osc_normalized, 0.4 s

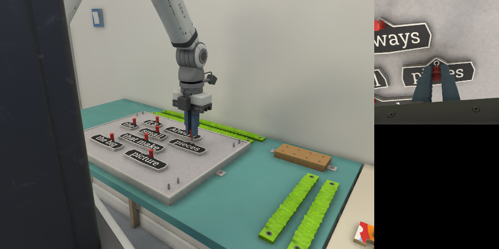R 214 -474 870, 0 0 -100, -97 -23 0, 12. Base. Camera -386 -16 1183, 75 -55 -36, -59 -81 0

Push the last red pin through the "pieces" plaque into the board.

[0.002, 0.002, -0.037, 0.000, 0.000, 0.000, 1.00, 0.000, 0.000, 0.000]
